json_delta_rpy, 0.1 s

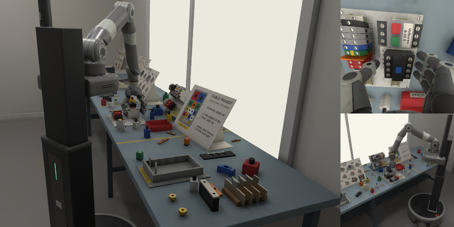R 542 214 56, 1 0 -100, 87 -48 1, 95, tips 0 -60 176, 30 59 178, 0 59 178, -30 59 179. Base. Camera -770 -1126 608, 75 59 -29, 62 -78 3

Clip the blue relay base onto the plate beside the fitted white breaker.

{"arm": {"position": {"x": 0.1, "y": 0.0, "z": 6.7}}}
